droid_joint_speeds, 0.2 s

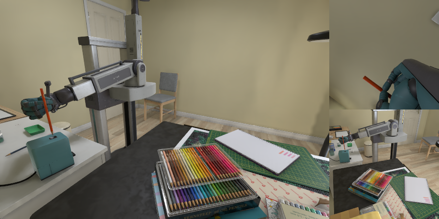R joints 95 76 90 106 -65 -18, 201 -650 261, 99 6 14, 5 -100 6, 0, tips 18 40 104, 20 53 103, 7 32 70, -8 29 64, -17 31 57. Torso joints 606. Camera 787 -888 412, -44 84 -32, 88 47 2

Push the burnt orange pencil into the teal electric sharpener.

[-0.01, -0.08, 0.012, 0.05, -0.02, -0.11, 1.00, 0.000, 0.000, 0.000, 0.000, 0.000, 0.000, 0.000, 0.000, 0.000, 0.000, 0.000, 0.000, 0.000, 0.000, 0.000, 0.000]
